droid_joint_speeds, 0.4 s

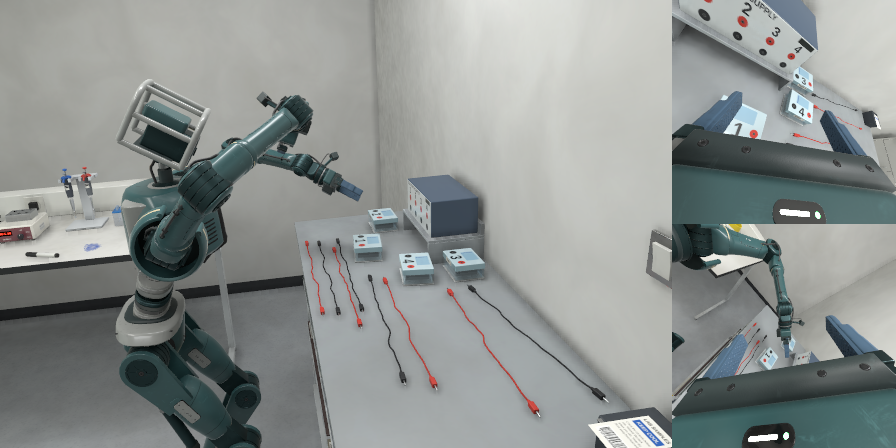R joints 147 45 -112 95 2 58 -116, 371 -38 512, -6 94 -34, 43 33 84, 110. L joints 118 64 -117 111 60 -32 -102, 588 244 225, 82 -30 -49, -7 -90 44, 110. Torso joints 367. Base. Camera 314 -1484 765, 11 93 -34, 99 -14 -6

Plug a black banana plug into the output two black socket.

[-0.34, 0.30, 0.06, 0.26, 0.68, -1.20, 0.24, 0.00, 0.00, 0.00, 0.00, 0.00, -0.01, 0.00, 0.01, 0.00, 0.002, 0.000, 0.000, 0.000]
